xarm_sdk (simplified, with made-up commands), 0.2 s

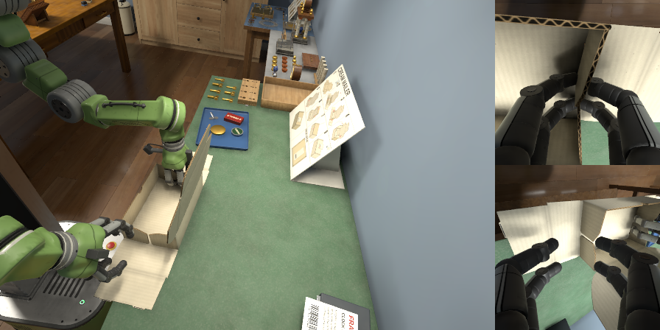R 470 -185 927, 19 51 -84, 0 86 51, 45, tips 18 -31 146, 18 30 147, -18 31 147, -18 -31 147. L 521 103 840, 6 0 -100, 2 100 0, 0, tips 18 6 145, 18 -5 145, -18 -3 144, -18 8 143. Base. Camera 716 -443 1495, 1 71 -70, 99 10 12
right.set_servo_cartesian([469.5, -184.6, 926.8, 148.5, 9.6, 174.5])
right.set_gripper_position(306)
right.move_thumb(18.2, -31.0, 146.4)
right.move_index(18.4, 30.5, 146.8)
right.move_middle(-18.4, 30.7, 146.6)
right.move_ring(-18.4, -30.6, 146.8)
left.set_servo_cartesian([520.6, 103.1, 840.1, 179.9, 3.7, 178.7])
left.set_gripper_position(0)
left.move_thumb(17.8, 6.4, 144.5)
left.move_index(18.4, -5.4, 145.1)
left.move_middle(-18.4, -3.5, 144.5)
left.move_ring(-18.4, 8.3, 143.4)
base.move(0.0, 0.0, 0.0)

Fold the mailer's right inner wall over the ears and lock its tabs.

right.set_servo_cartesian([450.0, -228.6, 911.7, 131.0, 9.6, 173.1])
right.set_gripper_position(338)
right.move_thumb(18.2, -32.9, 146.4)
right.move_index(18.4, 33.3, 146.8)
right.move_middle(-18.4, 32.7, 146.6)
right.move_ring(-18.4, -32.4, 146.8)
left.set_servo_cartesian([518.3, 103.5, 829.0, 179.8, 2.9, 178.9])
left.move_thumb(18.7, -23.6, 124.2)
left.move_index(18.4, 37.3, 109.6)
left.move_middle(-18.4, 38.4, 109.8)
left.move_ring(-18.4, -33.0, 112.8)
base.move(-0.1, 0.0, 0.0)
